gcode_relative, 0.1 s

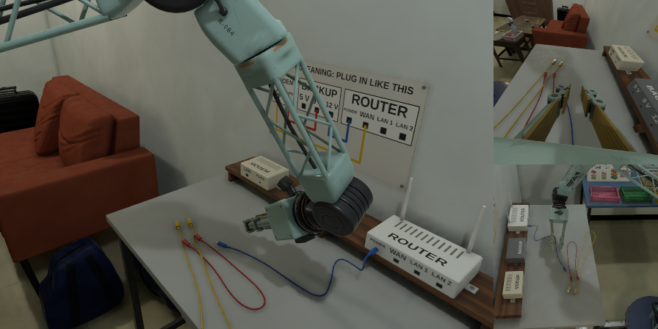R 769 -274 116, 9 80 -59, 99 -10 1, 30. Base. Camera 246 -870 672, 57 70 -44, 78 -63 1

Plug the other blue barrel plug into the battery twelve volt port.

G91 G1 X-6.2 Y11.4 Z-1.4 A0.0 B0.0 C3.9 S29.8
